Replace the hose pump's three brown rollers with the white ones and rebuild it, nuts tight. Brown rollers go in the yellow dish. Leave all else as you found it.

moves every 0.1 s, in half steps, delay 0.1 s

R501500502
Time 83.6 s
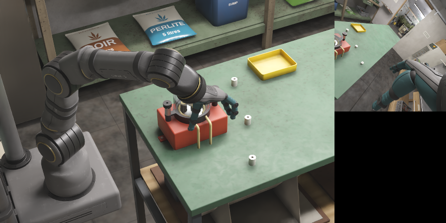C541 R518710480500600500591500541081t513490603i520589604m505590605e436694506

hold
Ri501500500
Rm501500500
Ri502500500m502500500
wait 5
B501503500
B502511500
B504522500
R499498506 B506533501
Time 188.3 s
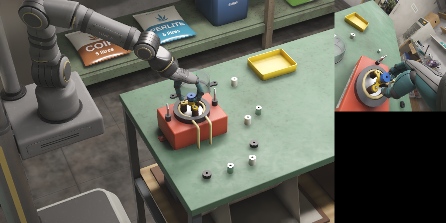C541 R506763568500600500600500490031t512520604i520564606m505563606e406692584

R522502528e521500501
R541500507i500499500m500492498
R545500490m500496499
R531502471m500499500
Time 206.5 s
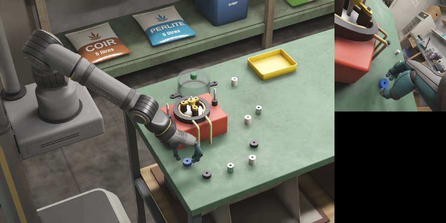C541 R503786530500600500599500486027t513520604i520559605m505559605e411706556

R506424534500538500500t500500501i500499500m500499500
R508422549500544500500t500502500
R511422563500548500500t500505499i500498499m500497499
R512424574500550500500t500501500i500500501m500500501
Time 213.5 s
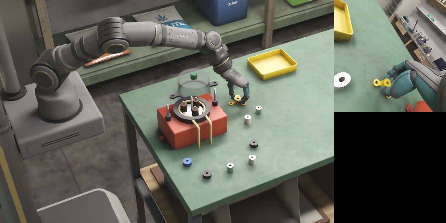C541 R547792599500600500581500442019t513521604i520553605m506553605e454720586

Rt500498500i500504500m500503500
Ri500504500m500503500
Rt501500500m500503501
R500498500t500501500i500503501
R500482500
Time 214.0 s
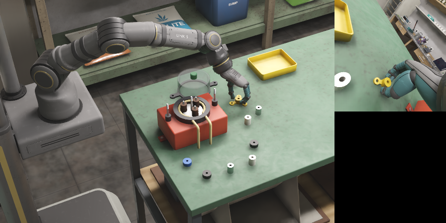C541 R547792599500600500581500442023t513520604i520556605m506555605e454720586

R499464498500498500500t500499500i500502500m500503500
R498446497500492500500i500502500m500504500
R491436492500482500500i500501500m500502500
R478424479500472500500m500501500
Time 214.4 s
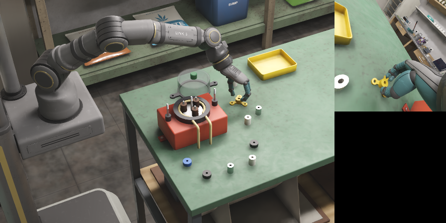C541 R546786598500600500583500445027t513520604i520559605m506559606e452717585

R463410463500462500500e435446452
R446402443500456500500e413438441
R433402430500454500500e399440439
R421410422500454500500e392444442
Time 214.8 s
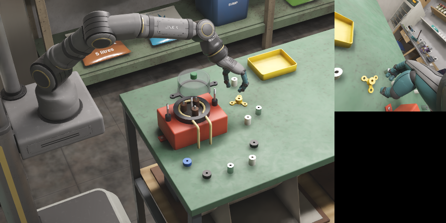C541 R541773592500600500592500462027t513519604i520559606m506559605e439708577

R414420415500454500500e389456445
R409432409498454501500e387470443
R408446404498452501500
R410466407501450502500
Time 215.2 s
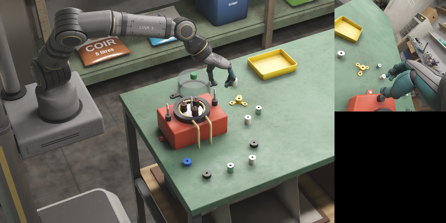C541 R527760579500600500599500486027t513519604i520559606m506559605e422702568

R415486414501450502500
R429514428500450500500
R447538445500454500500
R469554466500462500500
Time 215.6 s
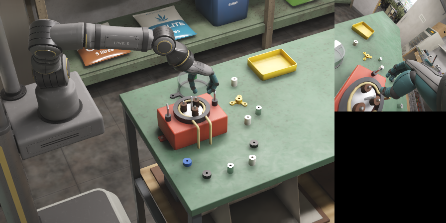C541 R514759566500600499599500514027t513519604i520559606m506559605e410707556

R484562482501474502500
R494560492
R497554500
R500538500500498500500
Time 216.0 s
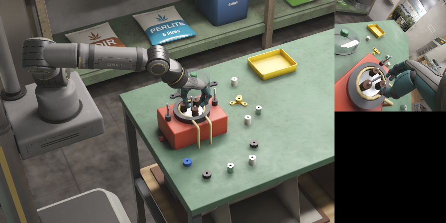C541 R511768562500600500596500528027t513519604i520559606m506559605e409712550

hold
hold
R501502502t500503500i500497500m500497500
Rt500505500i500494500m500495500
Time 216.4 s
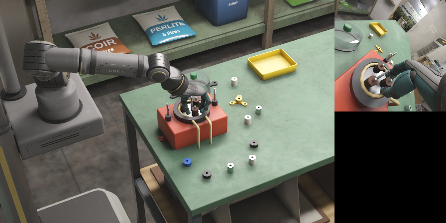C541 R511772562500600500596500528026t513520604i520558606m506559605e409712550

Rt500505500m500495500
Rt500504500i500494500m500494500
Rt500504500i500494500m500494500
Rt500502500i500498500m500494500
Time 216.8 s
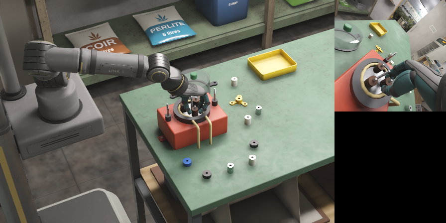C541 R511772562500600500596500528015t513524605i520552606m506552606e409712550

Rt500502499i500498499m500499499
Rt501507498i499496498m499498498
Rt500506498
Rt500506499m500497499
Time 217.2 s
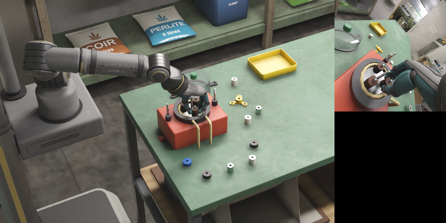C541 R511772562500600500596500528014t513525604i520552605m505552605e409712550

Ri500496499
hold
hold
hold
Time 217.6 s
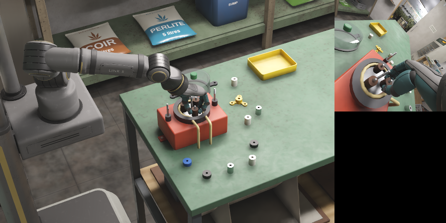C541 R511772562500600500596500528014t512525605i520551605m506552606e409712550

R500478500e498502497
R500456500t501506498m500496498
R500430500t501507498i499496499
R501414502
